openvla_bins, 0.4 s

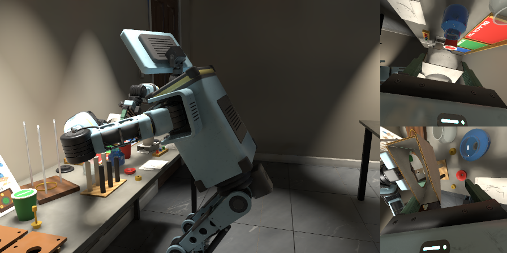R -317 1 1478, -22 89 -41, 21 45 87, 100. L -385 44 1443, 23 31 92, -96 -6 26, 85. Base. Camera 533, -1 -98 -21

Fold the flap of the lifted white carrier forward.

127 122 131 131 121 130 231 128 128 128 128 128 128 187 128 128 128
